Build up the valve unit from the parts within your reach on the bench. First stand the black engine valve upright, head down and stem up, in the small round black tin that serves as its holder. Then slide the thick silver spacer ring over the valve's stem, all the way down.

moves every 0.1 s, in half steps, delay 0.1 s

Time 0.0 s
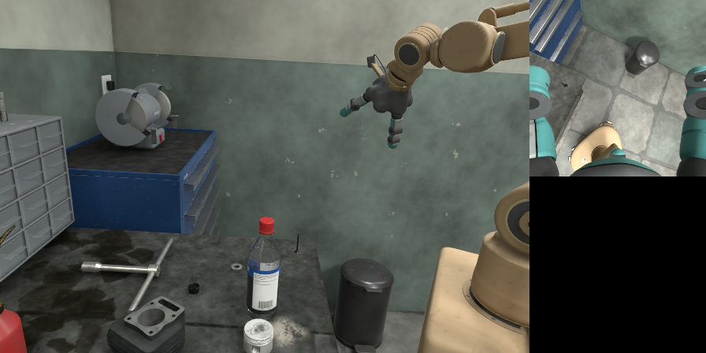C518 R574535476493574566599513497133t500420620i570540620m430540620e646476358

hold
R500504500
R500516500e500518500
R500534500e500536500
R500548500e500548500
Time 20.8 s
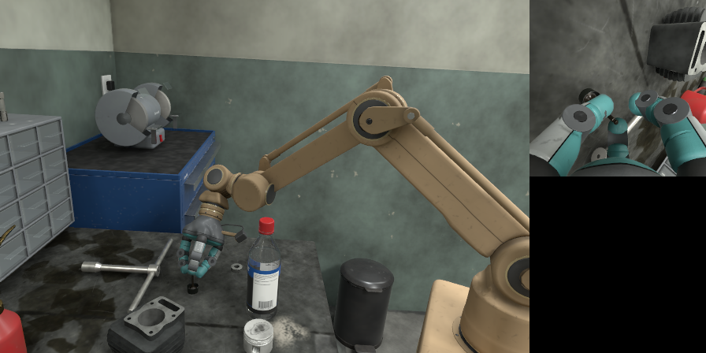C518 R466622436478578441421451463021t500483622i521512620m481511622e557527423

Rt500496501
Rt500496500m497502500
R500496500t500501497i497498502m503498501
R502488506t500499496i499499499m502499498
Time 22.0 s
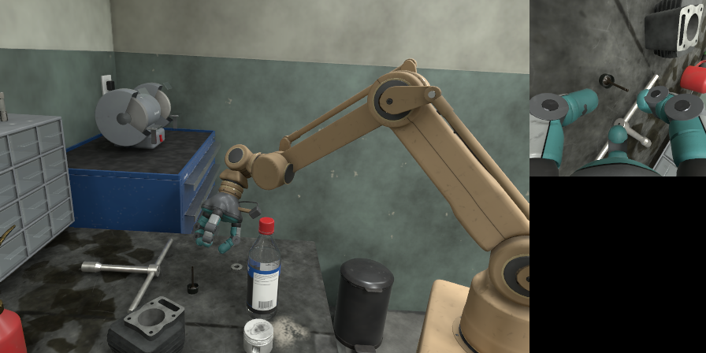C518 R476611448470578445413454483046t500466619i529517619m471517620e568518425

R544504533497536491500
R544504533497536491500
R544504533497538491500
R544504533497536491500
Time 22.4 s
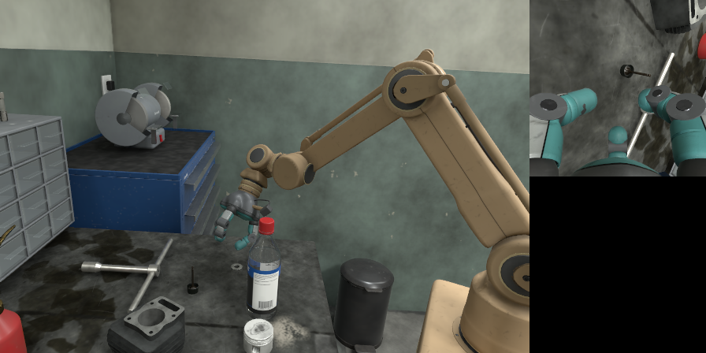C518 R486612456460579453409461511048t500466619i530517619m470517620e576512425

R542506533497536491500
R542508531497536491500
R539510530497536491500
R530518523497534493500
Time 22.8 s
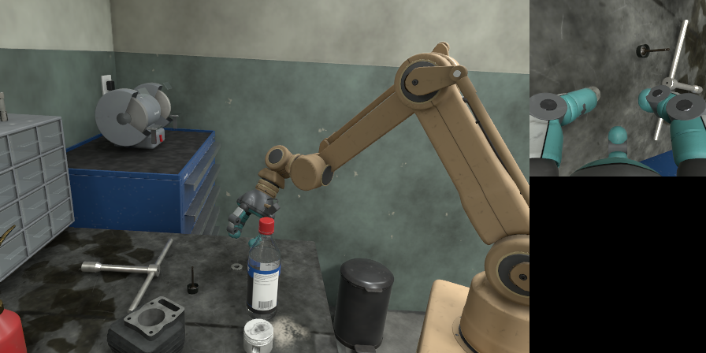C518 R494613462455580461412466533048t500465619i530517619m470517620e580509426

R516526515498528494500
R503528503499516496500
R494524496499506498500
R493514494
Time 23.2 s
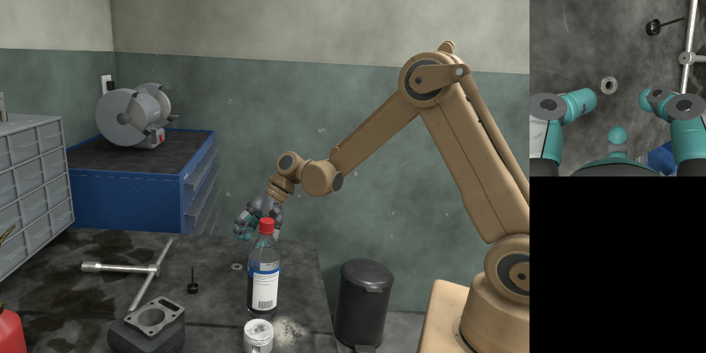C518 R498617465451582469419471550048t500465619i530517619m470517620e581509427

hold
hold
hold
R494506496
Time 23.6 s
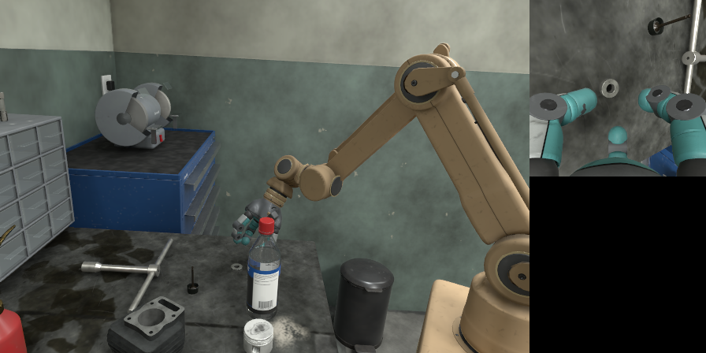C518 R497619464452582469419471551048t500465619i530517619m470517620e580510427

R486516492
R475534486
R468546482
R468548482
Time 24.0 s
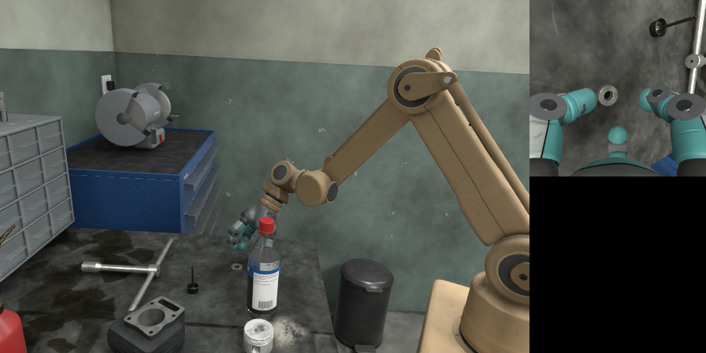C518 R493624462452582469419471550048t500465619i530517619m470517620e577512428

R473540484
R483528489
R491516493
R497506497
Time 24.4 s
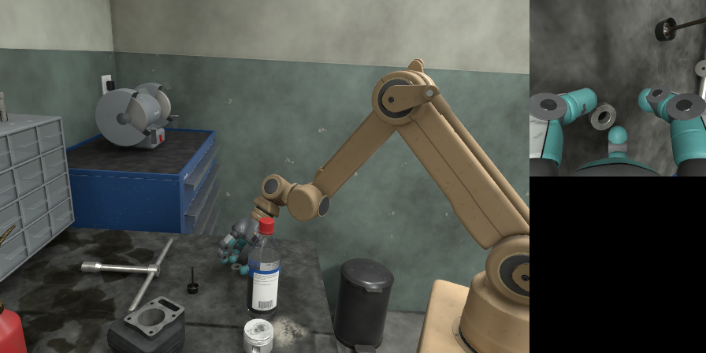C518 R488632459452582469419471550048t500465619i530517619m470517620e571518430

R499500498
hold
R500500500
Rt500501500i499499500m502499500
R500502500t500504500i496498500m505497500
R500504500t500508500i493496500m508496500
R500504500t500510500i490495500m510494500
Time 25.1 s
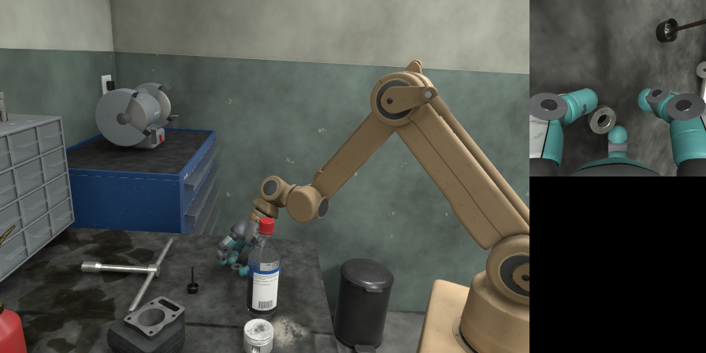C518 R488632459452582469419471550046t500467619i529517619m471517620e570519430

R500504500t500511500i489494502m511494502
Rt500501499i496498499m504498498
R500504500t500503497i495497495m506496494
R497508499499498498500t500507494i493496491m510494490
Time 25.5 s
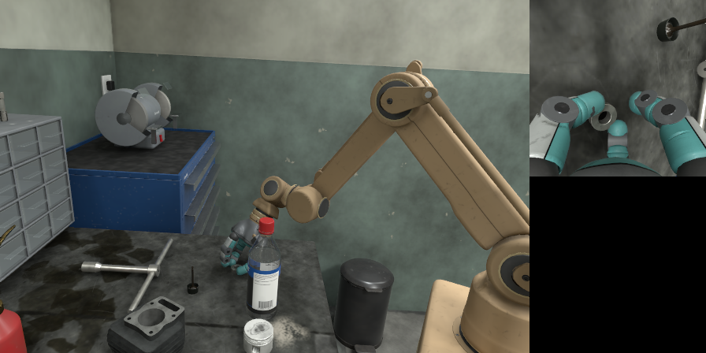C518 R488632459451582469419471550030t500473621i520512621m478513622e570519430

Rt500508494i493496492m511493490
Rt500509496i494496496m513493492
hold
Ri498499500m512493493
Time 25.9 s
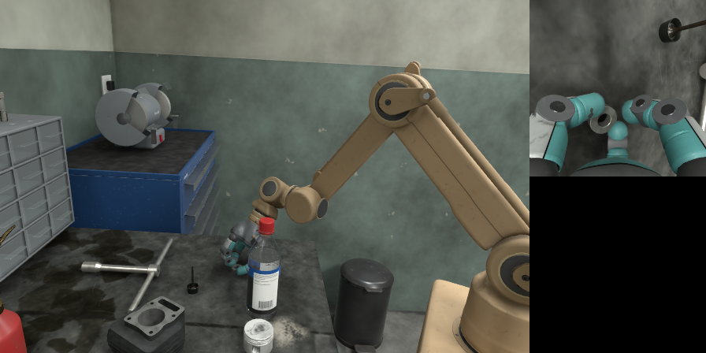C518 R488633459453582468418472550024t500474618i514508613m478513619e570519430

hold
R500502500
hold
R500500500
R500494500
R500482500
R500460500t500506497i503502502m508495495
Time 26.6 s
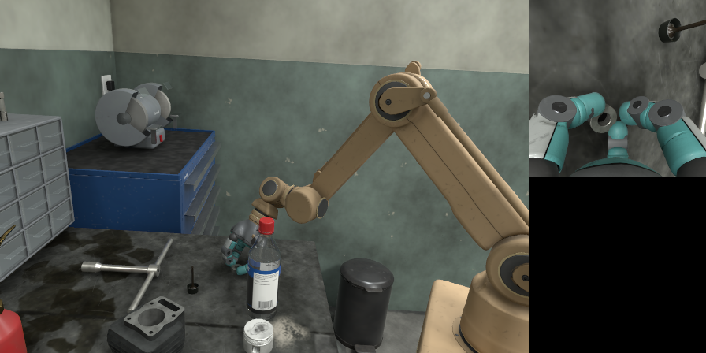C518 R488633459453582468418472550022t500474619i512507613m478513619e570519430

R499440496t500504498i506504504m505497497
R487426483500490500500
R474426469500478500500
R459444458501468502500t500505497i501501500m507495496
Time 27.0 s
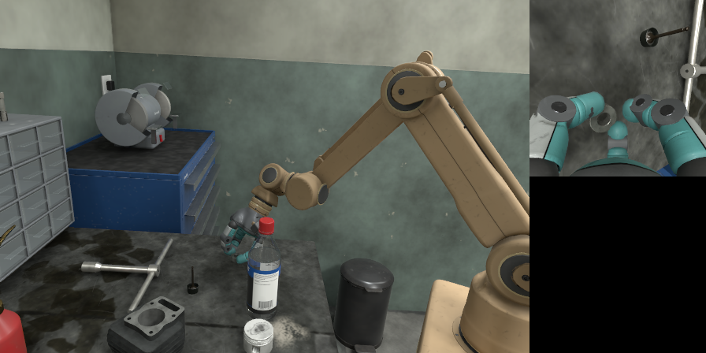C518 R487622458453582467417472548026t500474619i516509616m478513619e574513426

R451464450501464502500t500506497i498499499m508495495
R449480449500462500500t500507497i497498498m509494495
R451484448500462500500t500508496i496498498m510493494
R451486448498462501500t500509495i496498497m511492493
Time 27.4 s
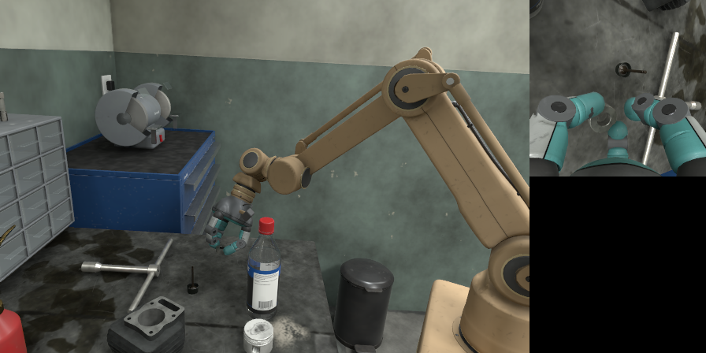C518 R477613447465582456407472523026t500474619i515509615m478513619e570514421

R453488449498462501500t500506497i501500500m507495496
R457492454500466500500t500504498i504502502m504496497
R464496460500470500500m504496497
R475504473500480500500m505496497
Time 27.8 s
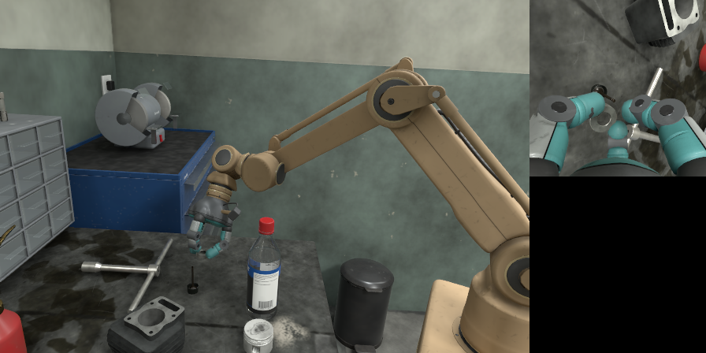C518 R467611437477582448404472498026t500474619i515509615m478513620e562520419

R486512486500490500500m505496497
R496510495m505496497
Rm505496497
R500500500499500503500m505496497
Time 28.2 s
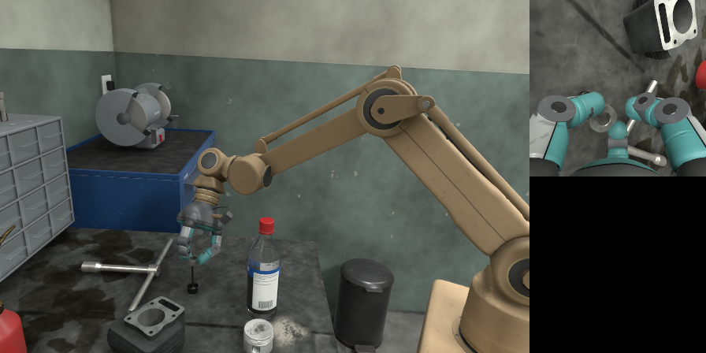C518 R465613434481582447404472492027t500474619i517510616m478513620e560522419

Rm505496497
R500498500500500500500m505495497
R501500502m505495497
R500506500m505495497
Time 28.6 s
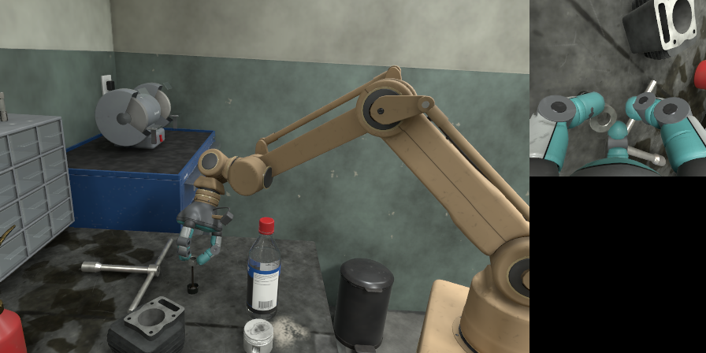C518 R465613434480582446404472492027t500474619i518510616m478513620e560522419

R500514500m505495497
R500522500m505495497
R500530500m505495497
R500540500m505495497
